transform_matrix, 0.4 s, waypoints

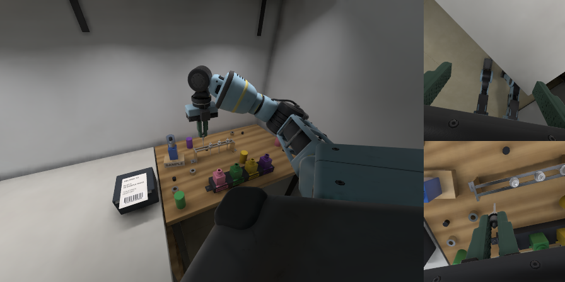R 480 -467 158, 1 -1 -100, -57 -82 0, 11. L 442 134 272, 0 0 -100, 0 -100 0, 110. Head -57 34. Camera 184 -74 457, 45 -69 -57, -84 -54 0
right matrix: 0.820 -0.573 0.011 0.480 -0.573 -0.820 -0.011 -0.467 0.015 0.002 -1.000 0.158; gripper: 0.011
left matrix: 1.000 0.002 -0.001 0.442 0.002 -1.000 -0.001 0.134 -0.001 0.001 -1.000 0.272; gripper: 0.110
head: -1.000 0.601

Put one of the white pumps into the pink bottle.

right matrix: 0.825 -0.566 0.007 0.355 -0.566 -0.825 -0.004 -0.392 0.008 -0.001 -1.000 0.164; gripper: 0.000
left matrix: 1.000 0.003 0.000 0.442 0.003 -1.000 -0.001 0.134 0.000 0.001 -1.000 0.272
head: -0.999 0.601
